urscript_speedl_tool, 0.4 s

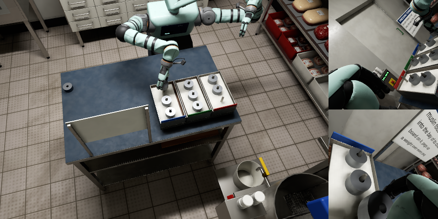R -1 1080 786, 0 100 1, -51 1 -86, 48, tips 11 9 104, 17 69 105, 3 70 105. L 440 959 1051, -13 90 -42, 29 44 85, 24, tips 12 -21 105, 18 -57 105, 4 -57 105. Base. Camera 2075, 0 87 50, 100 0 0

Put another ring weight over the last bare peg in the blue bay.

speedl(in_tool([-0.001, 0.003, 0.022, 0.00, 0.00, 0.00]), a=5) # right
rq_move(150) # right
set_thumb([0.000, 0.000, 0.000]) # right
set_index([0.000, 0.000, 0.000]) # right
set_middle([0.000, 0.000, 0.000]) # right
speedl(in_tool([0.000, 0.000, 0.000, 0.00, 0.00, 0.00]), a=5) # left
rq_move(180) # left
set_thumb([0.000, 0.000, 0.000]) # left
set_index([0.000, 0.000, 0.000]) # left
set_middle([0.000, 0.000, 0.000]) # left
set_base([0.000, 0.000, 0.000])
